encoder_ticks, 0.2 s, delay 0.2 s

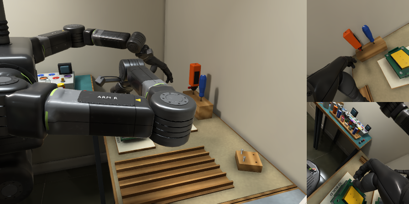R joints 86 25 -85 113 87 -55 -7, 348 70 117, 1 3 -100, -6 100 3, 2, tips 15 37 124, 21 53 126, 4 55 125, -12 49 122, -28 51 109. L joints 99 46 -96 93 64 -63 55, 598 219 142, -1 -1 -100, -100 0 1, 96, tips 15 21 119, 21 -113 120, 3 -99 125, -13 -114 118, -28 -111 97. Torso joints 257. Base. Camera 113 -714 529, 40 81 -42, 90 -44 0
3027,2328,1076,3334,3038,1417,1972,2,15,37,124,21,53,126,4,55,125,-12,49,122,-28,51,109,3177,2566,953,3108,2780,1328,2673,96,15,21,119,21,-113,120,3,-99,125,-13,-114,118,-28,-111,97,257,0,0,2048

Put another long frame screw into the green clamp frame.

3021,2329,1072,3334,3030,1421,1970,1,15,38,124,21,53,125,4,55,125,-12,49,122,-28,51,109,3177,2566,953,3108,2779,1328,2674,96,15,22,119,21,-113,120,4,-98,125,-13,-114,118,-29,-112,97,257,0,0,2048
